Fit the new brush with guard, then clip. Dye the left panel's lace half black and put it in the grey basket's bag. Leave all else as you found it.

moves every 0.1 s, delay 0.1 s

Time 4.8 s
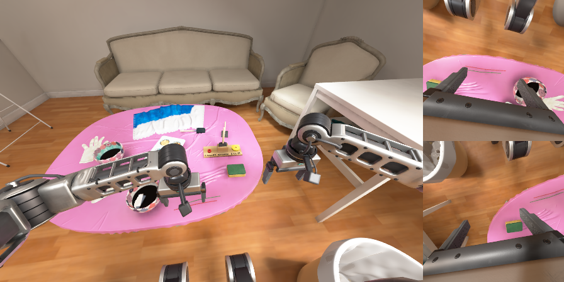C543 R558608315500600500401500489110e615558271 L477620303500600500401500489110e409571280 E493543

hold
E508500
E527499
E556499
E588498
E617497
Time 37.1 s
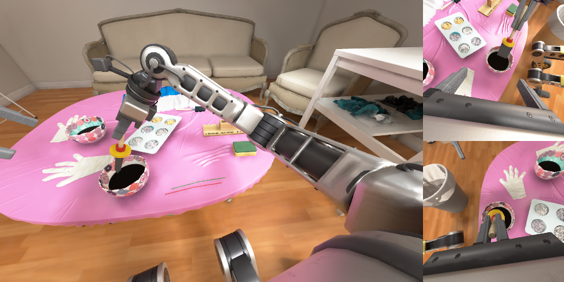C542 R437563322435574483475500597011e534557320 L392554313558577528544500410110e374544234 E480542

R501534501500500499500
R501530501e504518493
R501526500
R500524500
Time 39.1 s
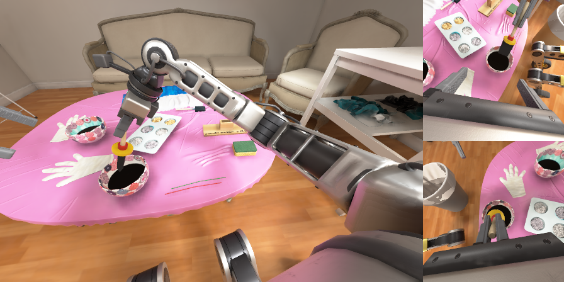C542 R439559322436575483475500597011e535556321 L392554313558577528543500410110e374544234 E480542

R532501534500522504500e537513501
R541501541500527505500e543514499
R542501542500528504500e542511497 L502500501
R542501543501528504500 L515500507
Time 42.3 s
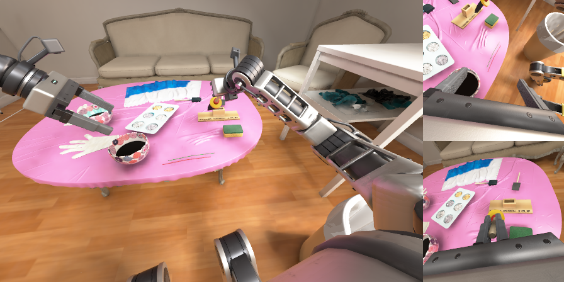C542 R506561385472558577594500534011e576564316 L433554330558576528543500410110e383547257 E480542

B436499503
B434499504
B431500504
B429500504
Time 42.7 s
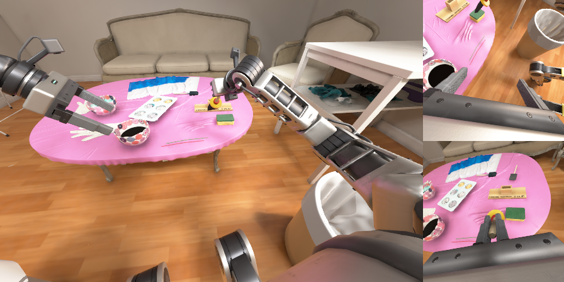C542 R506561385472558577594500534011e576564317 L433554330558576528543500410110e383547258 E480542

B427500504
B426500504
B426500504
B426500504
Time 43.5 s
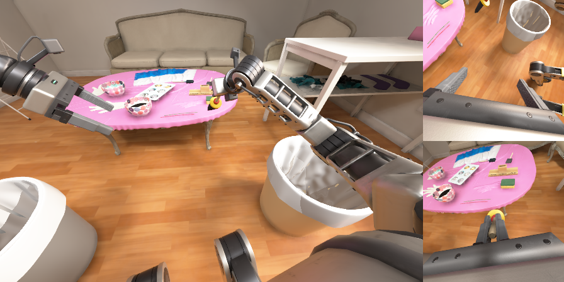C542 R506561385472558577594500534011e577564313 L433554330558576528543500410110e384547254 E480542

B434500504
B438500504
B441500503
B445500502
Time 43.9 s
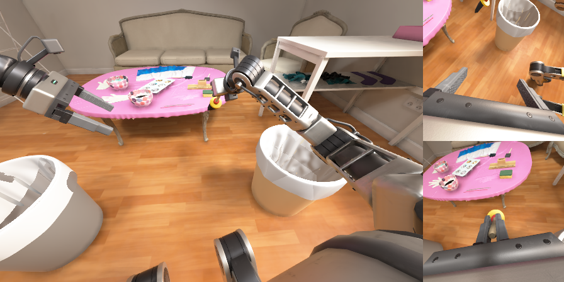C542 R506561385472557577594500534011e577564313 L433554330558576528543500410110e384547254 E480542

B449500503
B454500503
B459500502
B465500501
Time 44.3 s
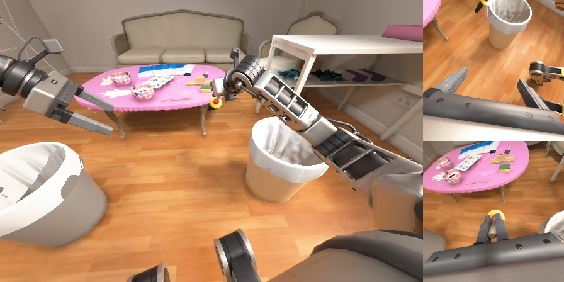C542 R506561385472557577594500534011e577564313 L433554330558576528543500410110e384547254 E480542

B470500502
B476500502
B481500501
B487500500
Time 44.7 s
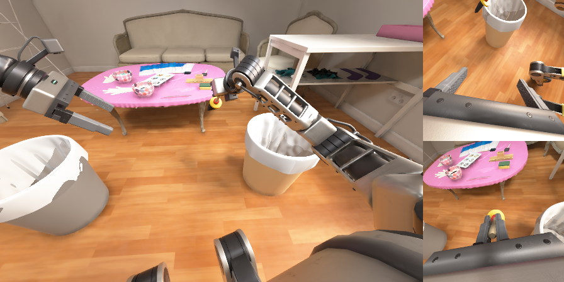C542 R506561385472558577594500534011e577564314 L433554330558576528543500410110e384547255 E480542

hold
B499500502
B500500508
B500500516
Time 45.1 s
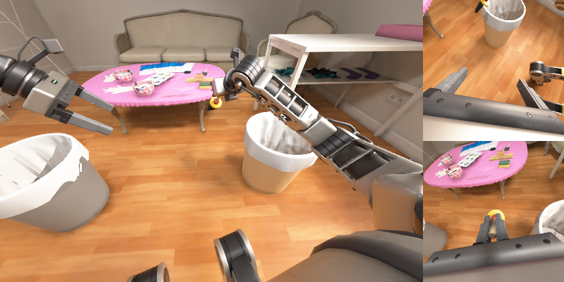C542 R506561385472558577594500534011e577564313 L433554330558576528543500410110e384547254 E480542

B500500524
R499500500 B500500531
L499500499 B499500538
B500500545
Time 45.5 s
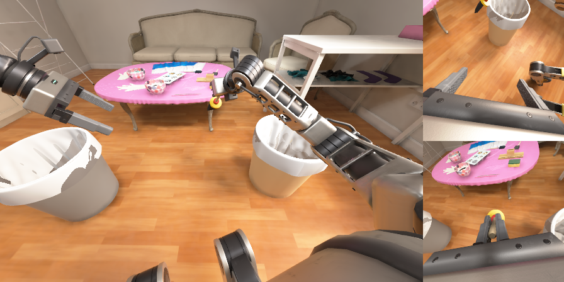C542 R506561385472558577594500534011e578564312 L433554330558576528543500410110e384547256 E480542

B500500552
R499500500 B500500558
B500500563
B500500568
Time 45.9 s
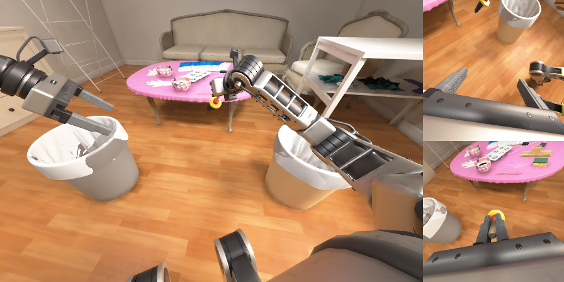C542 R505561385472558577594500534011e579564312 L432554330558576528543500410110e385547257 E480542

B500500572
L499500500 B500500576
B500500579
R499500500 B500500581
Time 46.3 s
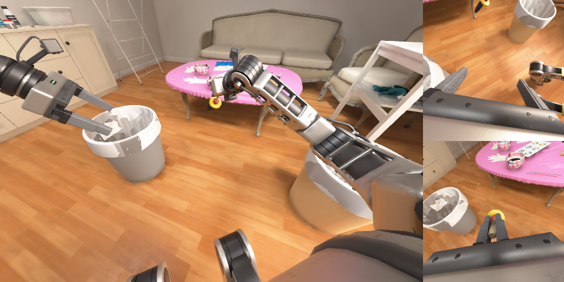C542 R505561385472558577594500534011e579564311 L432554330558576528543500410110e385547257 E480542

B500500583
B500500584
B500500584
B500500583
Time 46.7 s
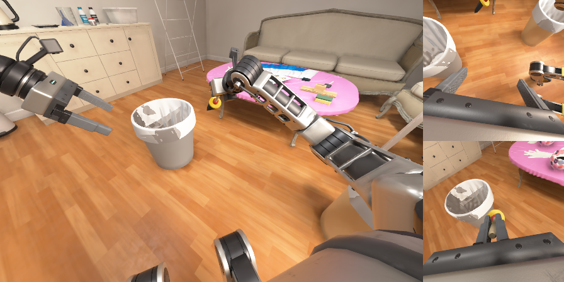C542 R505561385472558577594500534011e576564314 L432554330558576528543500410110e384547254 E480542

B500500582
B500500580
B500500577
B500500574
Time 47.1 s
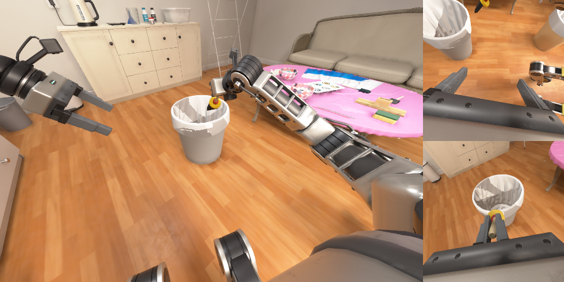C542 R505561385472558577594500534011e579564311 L432554330558576528543500410110e385547257 E480542

B500500570
B500500565
R501500500 B500500559
L501500500 B500500553
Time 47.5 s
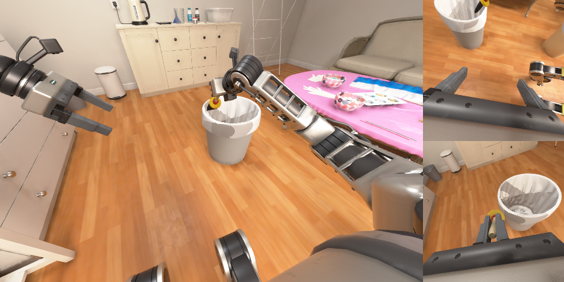C542 R505561385472558577594500534011e578564312 L432554330558576528543500410110e385547256 E480542

B500500547
B500500540
R501500500 B500500533
B500500526
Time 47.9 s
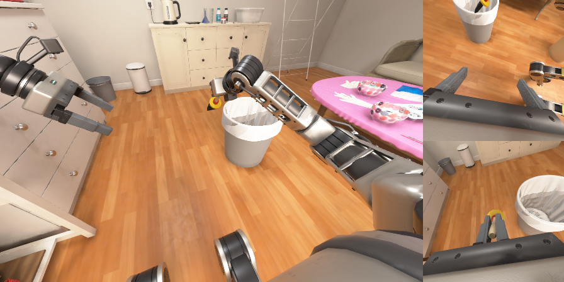C542 R505561385472558577594500534011e578564312 L433554330558576528543500410110e384547255 E480542

B500500518
R501500500 L501500501 B500500510
hold
B504500500
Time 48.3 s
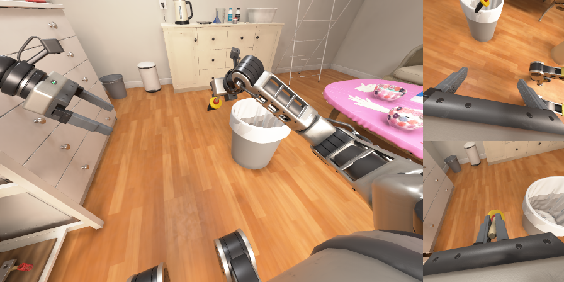C542 R506561385472558577594500534011e577564313 L433554330558576528543500410110e384547254 E480542

B511500500
R500500500 B519500500
B525500500
B531500500
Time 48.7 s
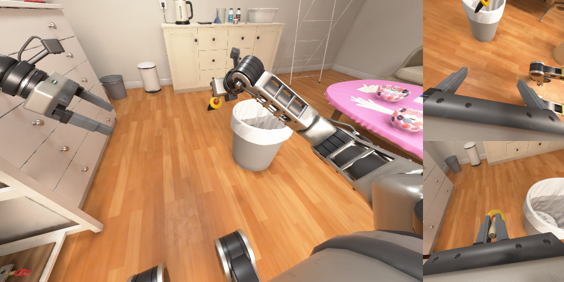C542 R506561385472558577594500534011e577564312 L433554330558576528543500410110e384547253 E480542

B537500500
B543500500
B548500500
B553500500
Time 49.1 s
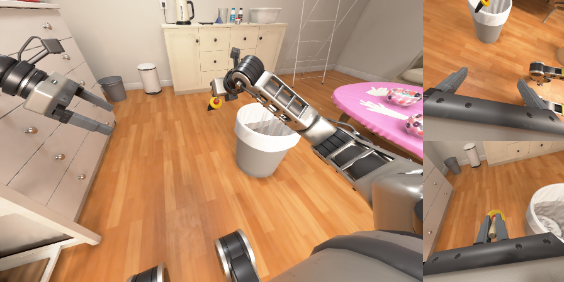C542 R506561385472558577594500534011e577564313 L433554330558576528543500410110e384547254 E480542

B557500499
B561500499
B565500500
B568500500
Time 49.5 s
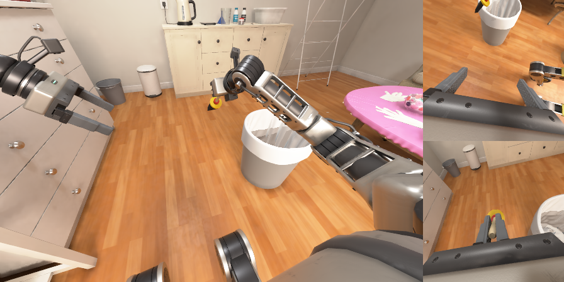C542 R506561385472558577594500534011e578564310 L433554330558576528543500410110e385547251 E480542

B570500500
B571500499
B572500499
B573500500
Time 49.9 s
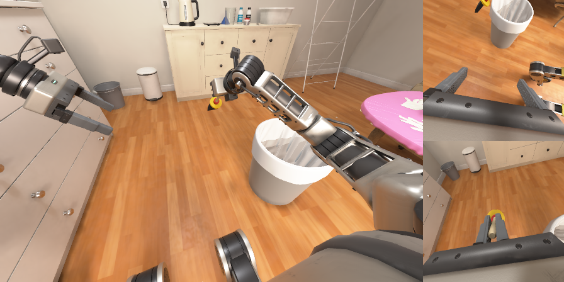C542 R506561385472558577594500534011e578564310 L433554330558576528543500410110e385547250 E480542

B573500500
B573500500
B571500499
B569500500
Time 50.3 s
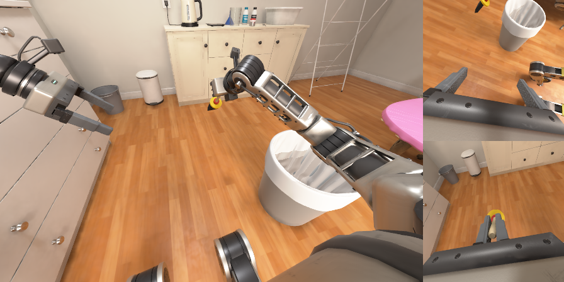C542 R506561385472558577594500534011e578564310 L433554330558576528543500410110e385547250 E480542

B566500500
B563500500
B560500499
B556500499
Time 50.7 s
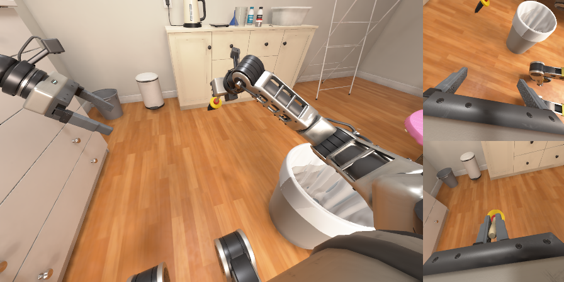C542 R506561385472558577594500534011e577564313 L433554330558576528543500410110e384547254 E480542

B551500500
B545500500
B540500500
B534500500
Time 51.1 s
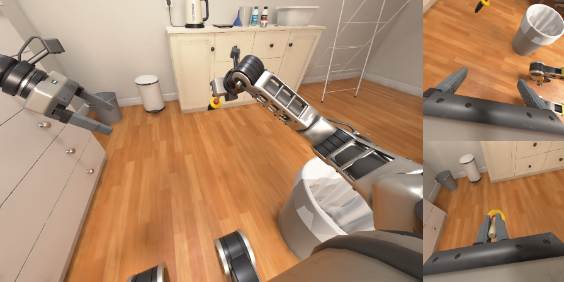C542 R506561385472558577594500534011e578564311 L433554330558576528543500410110e385547252 E480542

B528500500
B522500500
B516500500
B509500500
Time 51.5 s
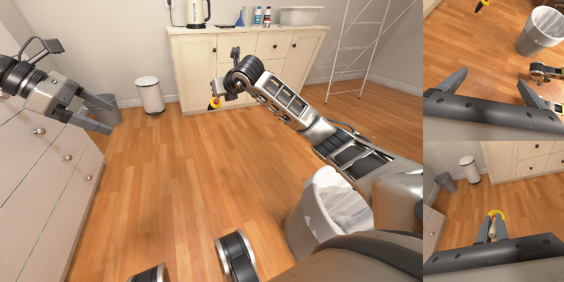C542 R506561385472558577594500534011e577564312 L433554330558576528543500410110e384547253 E480542

hold
B502500498
B506500495
B511500492
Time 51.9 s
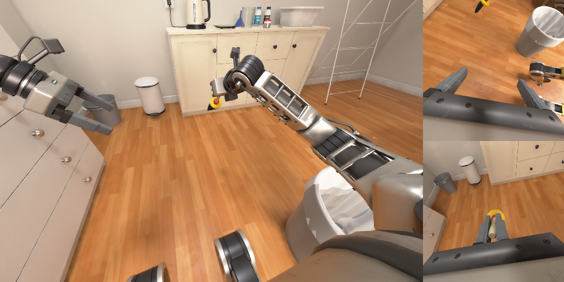C542 R506561385472558577594500534011e577564313 L433554330558576528543500410110e384547254 E480542

B514500490
B517500487
B521499485
B525499482
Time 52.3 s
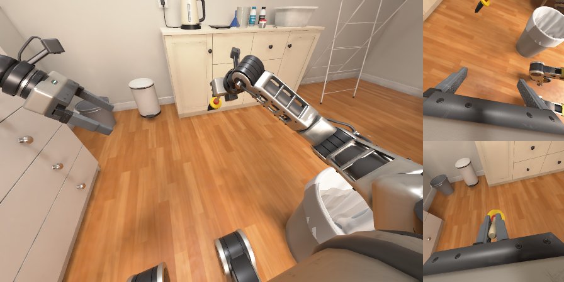C542 R506561385472558577594500534011e577564313 L433554330558576528543500410110e384547252 E480542

B528499480
R501500500 B532500477
L501500500 B535500474
B538499472
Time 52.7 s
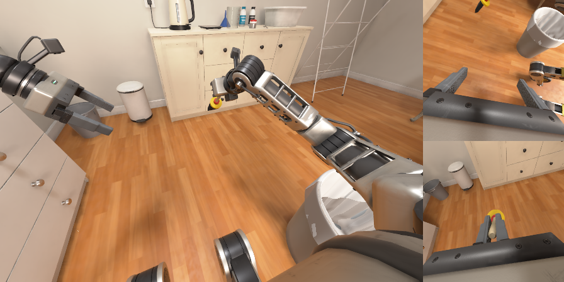C542 R506561385472558577594500534011e577564313 L433554330558576528543500410110e384547254 E480542

B541499470
B544499468
B547498465
B550498463
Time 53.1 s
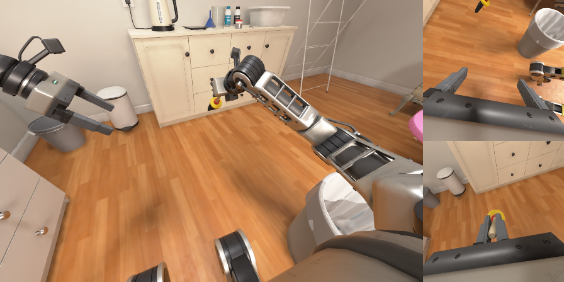C542 R506561385472558577594500534011e577564312 L433554330558576528543500410110e385547250 E480542

B553498461
B555498460
B558498458
B560498456
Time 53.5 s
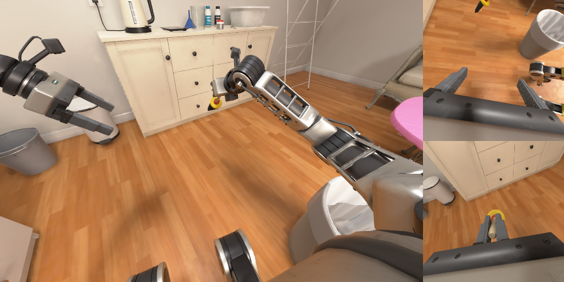C542 R506561385472558577594500534011e577564311 L433554330558576528543500410110e385547249 E480542

B563497454
B565497452
B567497451
B568497450
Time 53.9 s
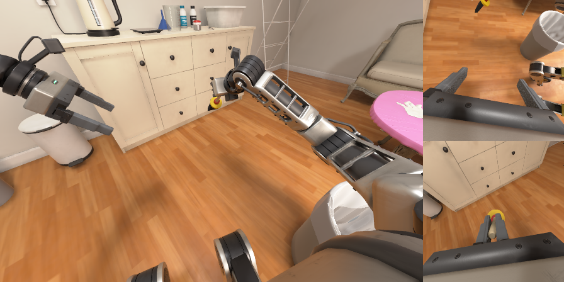C542 R506561385472558577594500534011e577564311 L433554330558576528543500410110e385547249 E480542

B569496449
R501500500 B571496447
B573496446
B574497446
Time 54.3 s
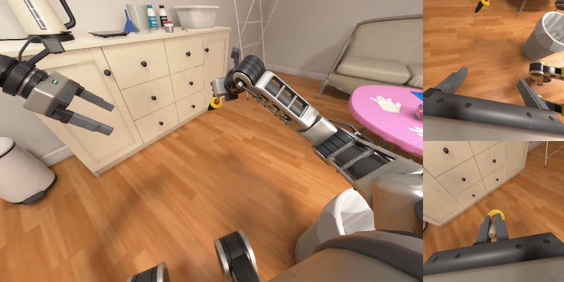C542 R506561385472558577594500534011e577564311 L433554330558576528543500410110e385547248 E480542

B574497445
B575496445
B576496444
B577496444
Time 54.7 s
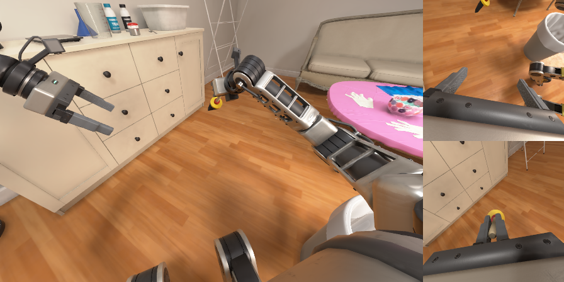C542 R506561385472558577594500534011e578564313 L433554330558576528543500410110e384547254 E480542

B577496443
B577496444
B576496444
B576496444
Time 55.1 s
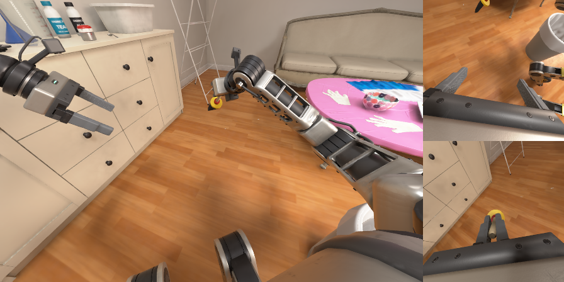C542 R506561385472558577594500534011e577564311 L433554330558576528543500410110e385547248 E480542

B576496444
B575496445
B574496445
B573496446
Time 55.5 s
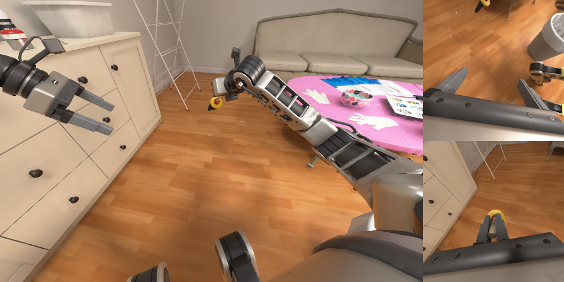C542 R506561385472558577594500534011e577564311 L433554330558576528543500410110e385547248 E480542

B572497447
B571497448
B570497449
B568497450
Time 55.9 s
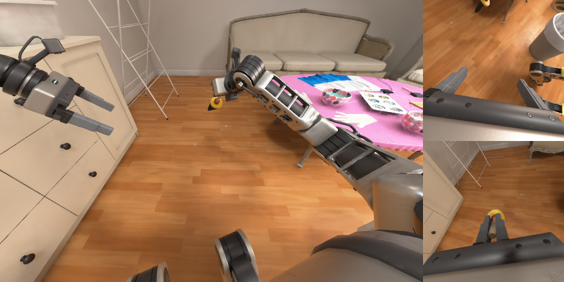C542 R506561385472558577594500534011e577564311 L433554330558576528543500410110e385547248 E480542

B566497451
B564497453
B562497455
B559498456
